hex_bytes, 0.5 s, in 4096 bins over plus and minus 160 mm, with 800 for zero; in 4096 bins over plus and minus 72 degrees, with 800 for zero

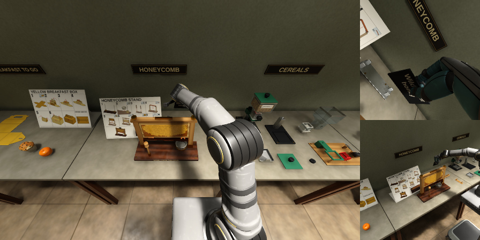R 13 447 586, 17 96 24, -7 -23 97, 0, tips 13 32 104, 20 43 106, 5 43 105. Base. Head 0 45. Camera 784, 0 71 71, 100 0 0

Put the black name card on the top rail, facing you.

B705D95A890D6B67F0FFF800800800800800800800800800800800800800800
